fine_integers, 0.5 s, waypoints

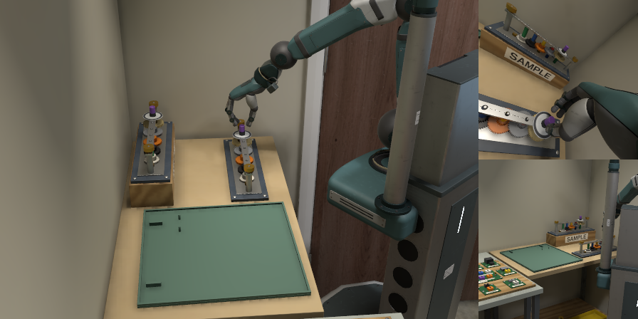R 428 237 918, 0 0 -100, 86 51 0, 22, tips 15 28 125, 24 66 126, 6 65 125. Base. Camera -689 1231 1641, 65 -57 -49, -66 -75 0
42844,23678,91773,15471,27333,-70,2225,1473,2821,12456,2387,6572,12552,644,6520,12511,0,0,0

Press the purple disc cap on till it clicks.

42891,23749,92228,15477,27279,37,1251,1473,3322,12456,2387,6072,12552,644,6020,12511,10,0,-1
